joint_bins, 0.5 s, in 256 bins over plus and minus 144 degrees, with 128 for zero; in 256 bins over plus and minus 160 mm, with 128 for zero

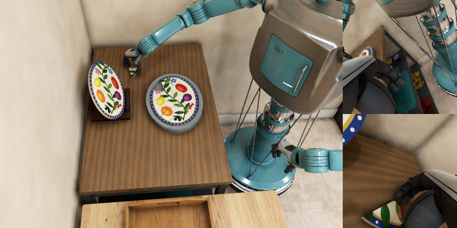R joints 38 51 -39 66 22 -75 91, 492 -573 24, 0 0 -100, 20 -98 0, 62, tips 15 8 124, 24 86 126, 6 85 125. L joints 62 67 -76 108 109 -66 -78, 358 252 118, 0 0 -100, 29 96 0, 52, tips 15 -13 124, 24 -80 126, 6 -80 126. Torso joints 334. Base. Camera 1029 468 1107, -38 -50 -78, -81 59 2

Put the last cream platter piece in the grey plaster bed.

128 127 128 127 128 129 128 97 128 133 128 128 122 128 128 121 128 128 128 128 128 128 128 128 141 128 128 128 128 128 128 128 128 128 128 128 128 128
